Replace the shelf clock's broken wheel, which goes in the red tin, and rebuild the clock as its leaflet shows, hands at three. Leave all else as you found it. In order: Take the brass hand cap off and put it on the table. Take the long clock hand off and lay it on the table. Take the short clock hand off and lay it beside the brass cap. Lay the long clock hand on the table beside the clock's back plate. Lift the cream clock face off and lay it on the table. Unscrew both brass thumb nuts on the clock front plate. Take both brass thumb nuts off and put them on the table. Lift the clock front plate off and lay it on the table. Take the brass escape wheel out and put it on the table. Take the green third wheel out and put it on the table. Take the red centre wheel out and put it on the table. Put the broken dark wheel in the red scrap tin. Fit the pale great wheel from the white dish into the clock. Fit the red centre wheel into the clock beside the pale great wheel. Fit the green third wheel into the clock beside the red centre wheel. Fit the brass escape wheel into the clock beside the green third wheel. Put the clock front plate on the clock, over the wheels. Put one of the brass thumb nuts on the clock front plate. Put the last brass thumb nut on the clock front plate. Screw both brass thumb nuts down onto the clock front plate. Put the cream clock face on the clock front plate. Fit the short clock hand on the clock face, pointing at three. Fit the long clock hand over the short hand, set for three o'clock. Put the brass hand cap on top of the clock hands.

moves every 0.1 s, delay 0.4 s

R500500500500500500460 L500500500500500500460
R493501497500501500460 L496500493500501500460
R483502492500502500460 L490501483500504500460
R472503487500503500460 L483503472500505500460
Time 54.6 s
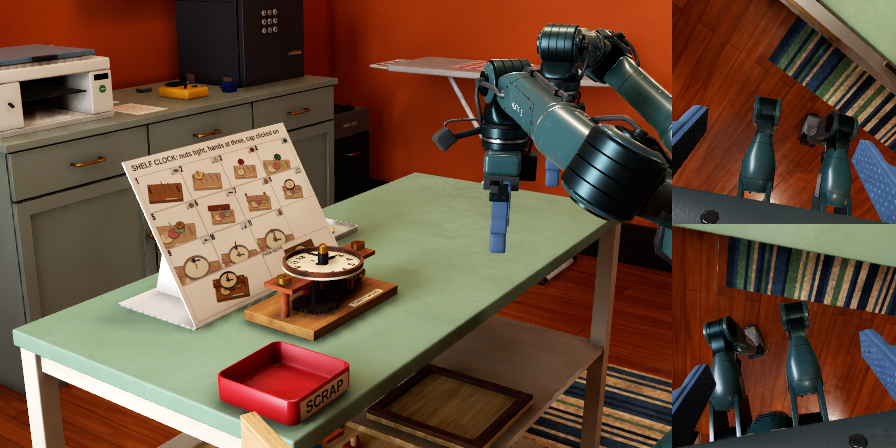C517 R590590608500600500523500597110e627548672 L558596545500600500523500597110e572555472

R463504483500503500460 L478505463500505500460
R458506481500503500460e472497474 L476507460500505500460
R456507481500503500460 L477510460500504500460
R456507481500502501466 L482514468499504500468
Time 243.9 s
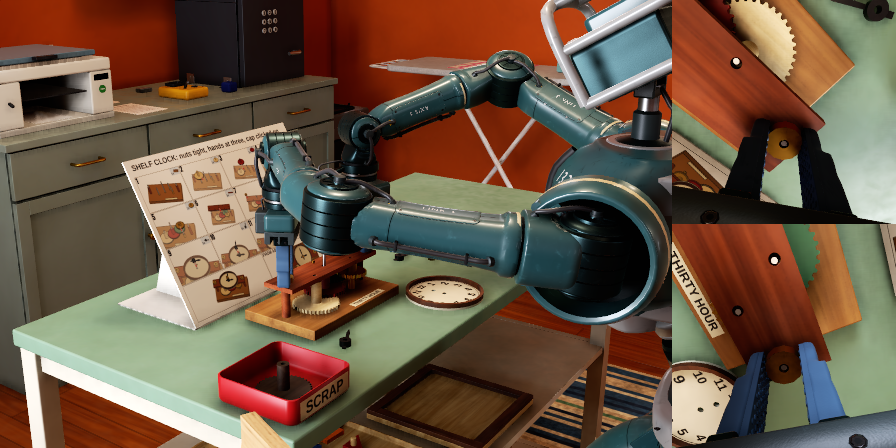C517 R510628629500600500438500578023e579556652 L479629586500600500490500401023e500579513

hold
hold
R500501501
R500501500500488500500
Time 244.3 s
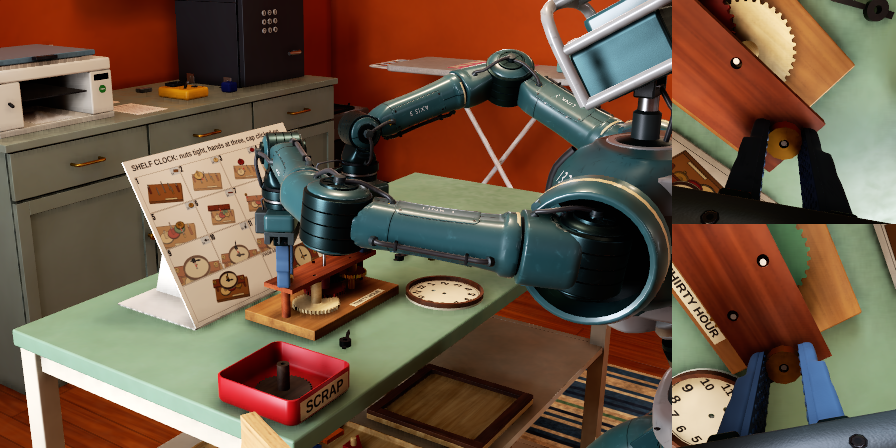C517 R510628629500600500439500579023e579556652 L479629586500600500490500401023e500579514

R500501500500467500500
R500501499500453500500
R500501500500449500500
R500501500500448500500
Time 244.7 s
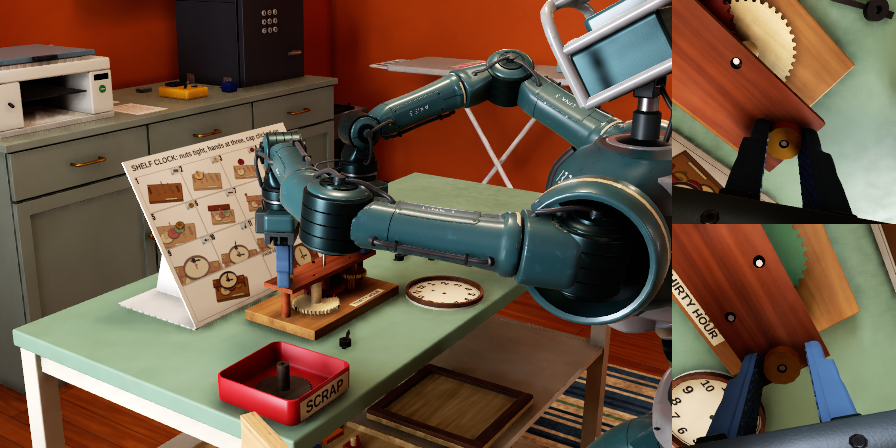C517 R510628629500600500434500576033e579556653 L479629586500600500490500401023e500579513

R500501499500448500500
R500501500500448500500
R500501500500448500500
R500501500500460500467e499503501
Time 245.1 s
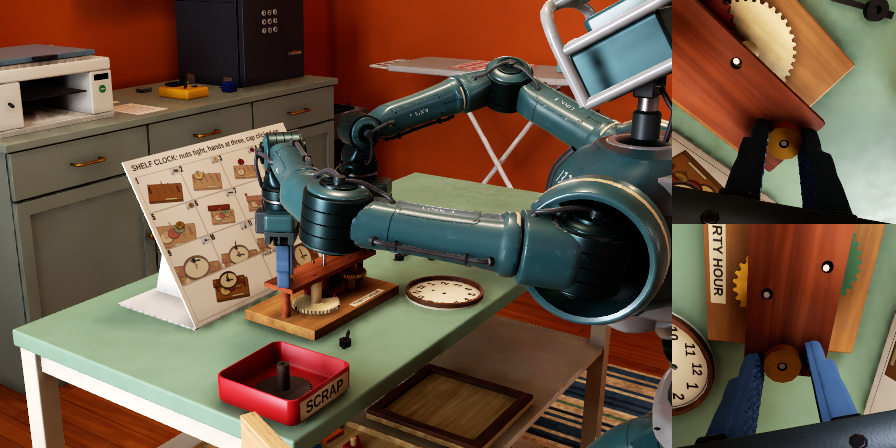C517 R510628629500600500400500501033e579560655 L479629586500600500490500401023e500579513

R500501500500481500500
R500501500
hold
R500501500500511500500
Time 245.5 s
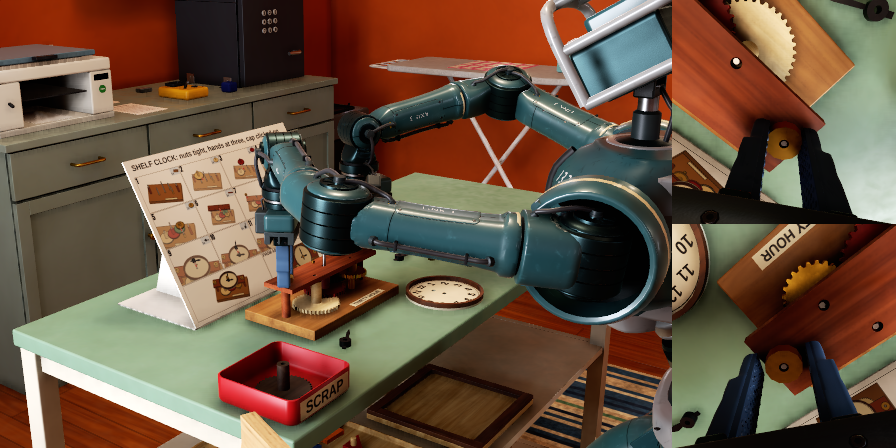C517 R510628629500600500418500443028e579563656 L479629586500600500490500401023e500579513

R500501500500528500500
R500501500500531500500
R499501501500519500500
hold
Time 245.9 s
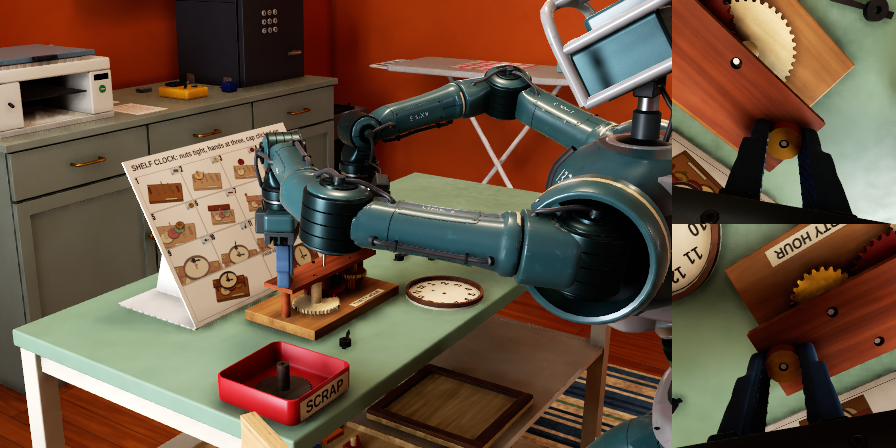C517 R510628629500600500418500443023e579563656 L479629586500600500490500401023e500579513

R499501501
hold
R499501501500511500500
R499501501500527500500
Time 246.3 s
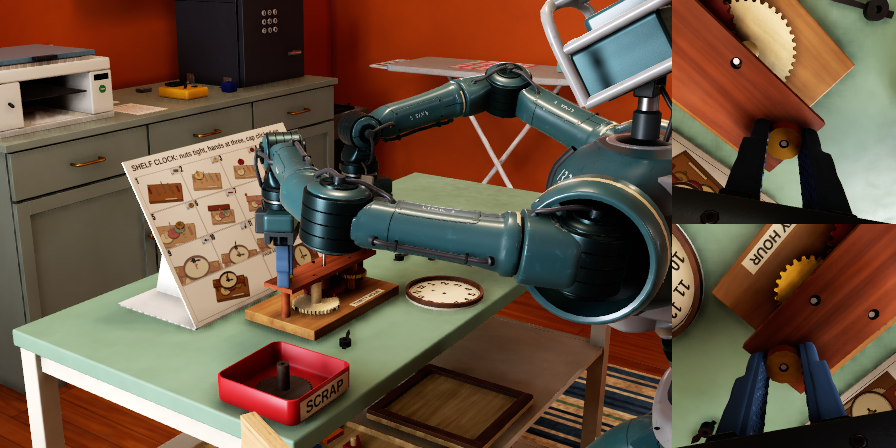C517 R510628629500600500405500467024e579562656 L479629586500600500489500401023e500579514

R499501501500538500500
R500501500500541500500
R499501500500531500500
R499501500500515500500
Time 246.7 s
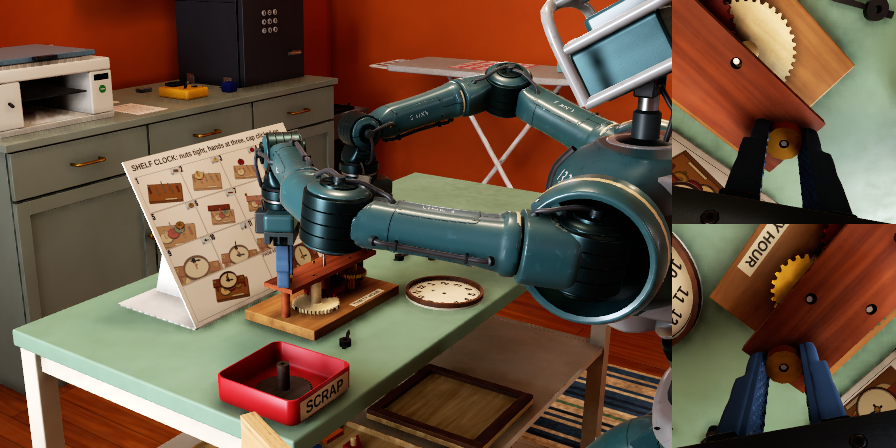C517 R510628629500600500401500485025e579561655 L479629586500600500489500401023e500579513

hold
hold
R499501501500501500516 L500500500500501500516
hold
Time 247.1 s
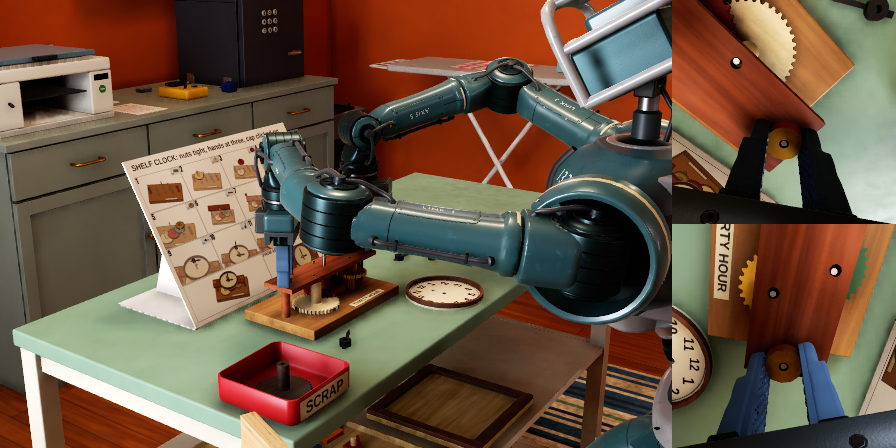C517 R510628629500600500404500527023e579560655 L479629586500600500490500401023e500579513

L500500500
hold
R500499499 L500498500
R500489499 L500488500
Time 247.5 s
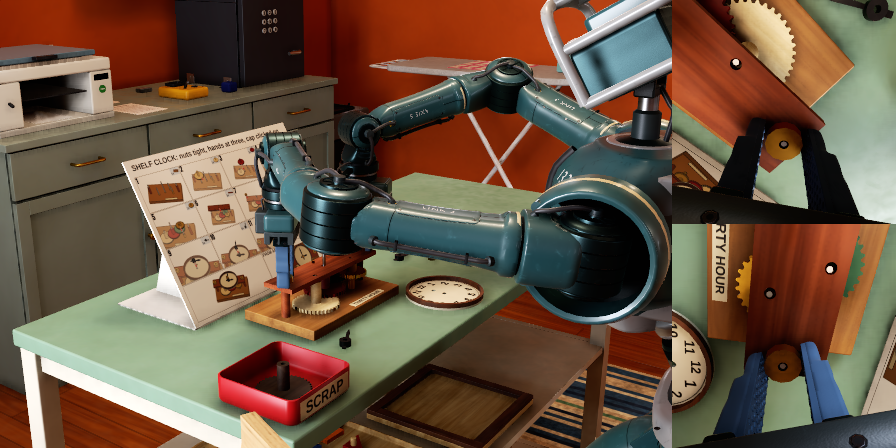C517 R510628629500600500404500528035e579560655 L479629586500600500489500401038e500579513

R500478500500499500500 L500478500500498500500
R501478502500493500500 L503479501500493500500
R502484504500487500500 L507486502499487500500
R504491508500484500500 L512492505500483500500
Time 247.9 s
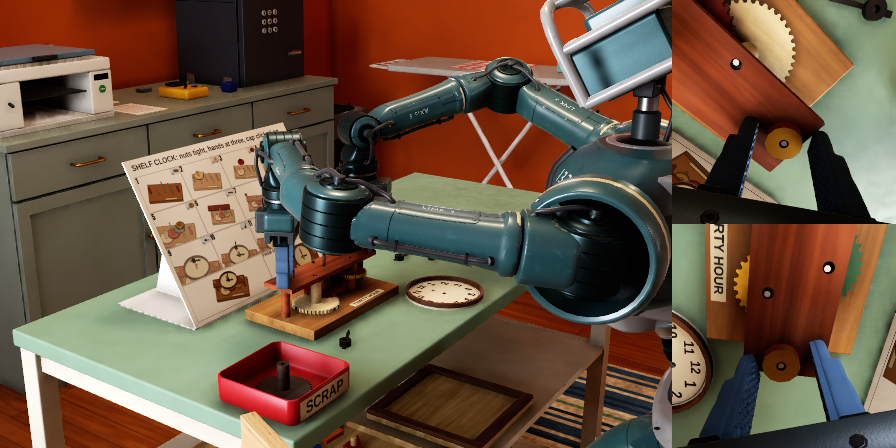C517 R510625629500600500404500528039e579559654 L479625586500600500489500401039e500578513

R506495512500483500494 L519496507500482500478
R509498516500482500500e511500509 L525499509500482499500e502494504
R511501519500482500500e513501511 L529501510500483499500
R512503522500482500500e515504513 L532503511500483500500
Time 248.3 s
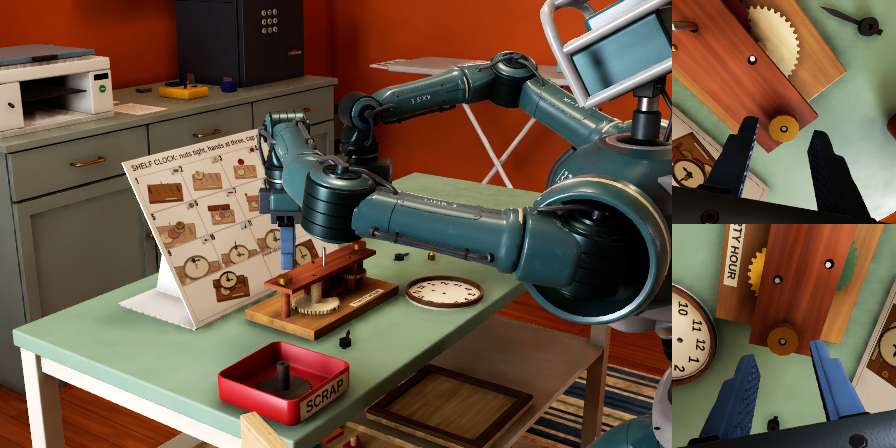C517 R511619631500600500401500512039e581557655 L482620587500600500506500400039e500574514

R513505524500482500500 L536505513500482500500
R514508526500482500500 L538507513500482500500
R514509526500483500500 L540509514500482500500
R515511526500483500500 L540511514500482499500
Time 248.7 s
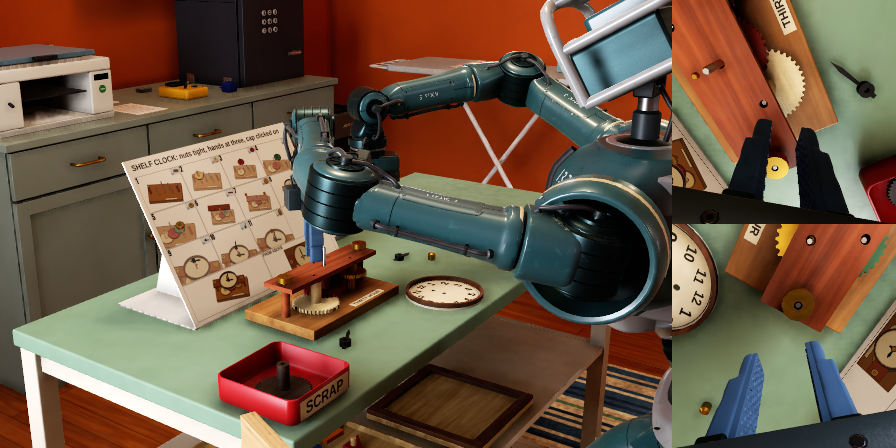C517 R516619639500600500401500484033e587558660 L495620591500600500533500405017e501572517

R515512527500482500500 L540512514500482499500
R514513527500482500500 L539513513500482500500
R513514524500482500500 L537514512500482500500e507501519
R513516522500482500500 L534515512500483500500e508500519
